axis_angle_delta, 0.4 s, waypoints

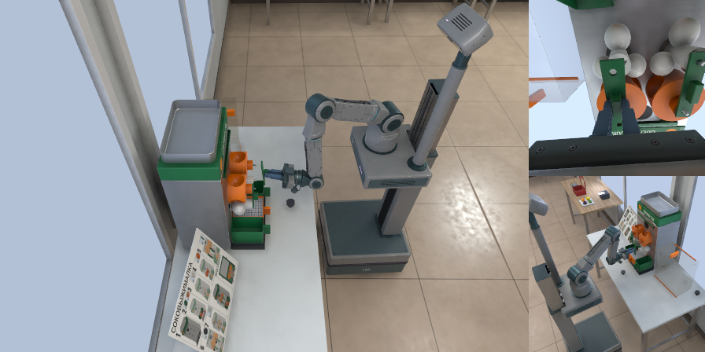R 614 178 258, 98 -8 17, 8 100 -2, 13. Base. Camera 662 1308 1547, -2 -65 -76, -100 4 -1

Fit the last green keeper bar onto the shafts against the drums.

position: 0.5 0.6 0.7; rotation: 0.15 -0.95 0.29 5.2; gripper: 0.0
base: 0.0 0.0 0.0
